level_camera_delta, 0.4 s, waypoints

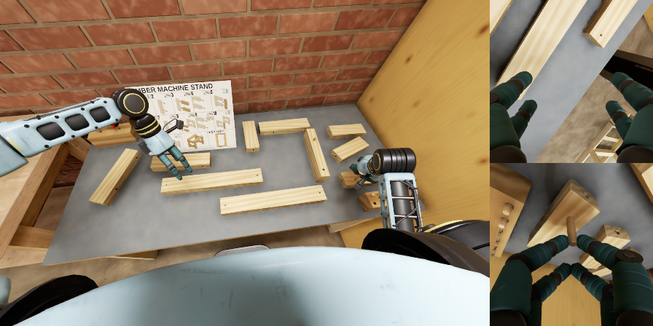R 442 558 298, 33 88 34, -71 -1 71, 6, tips 18 -9 131, 19 13 131, -19 6 131, -19 -7 131. L -221 484 276, 27 92 -29, 65 -40 -64, 84, tips 19 50 131, 19 -50 131, -19 -49 131, -19 50 131. Base. Camera 1450, 0 86 51, 100 0 0

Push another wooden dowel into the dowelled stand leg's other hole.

R415505549502513502494t500503499i500494498m500496498r500504498 L500500500500500500501t500500500i500500500m500500500r500500500
